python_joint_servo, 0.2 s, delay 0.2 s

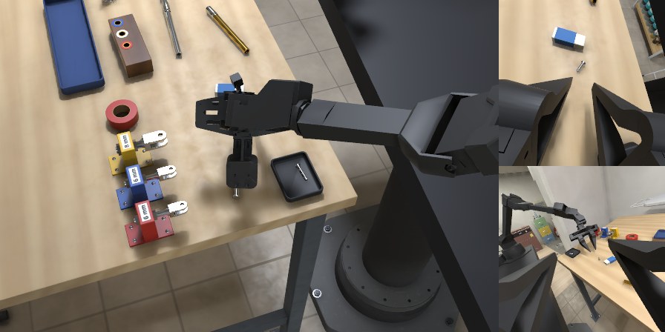R joints 39 -22 169 160 54 13, 257 -233 194, 56 83 -7, 83 -56 -3, 66. L joints 43 47 67 44 54 95, 417 -16 40, -17 -61 -77, -97 26 1, 26. Camera 559 609 789, -13 -57 -81, -98 22 1
right.servo_j([0.688, -0.379, 2.944, 2.787, 0.950, 0.220])
right.gripper.move(0.066)
left.servo_j([0.746, 0.822, 1.173, 0.765, 0.951, 1.663])
left.gripper.move(0.026)

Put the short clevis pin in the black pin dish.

left.servo_j([0.751, 0.839, 1.154, 0.759, 0.952, 1.663])
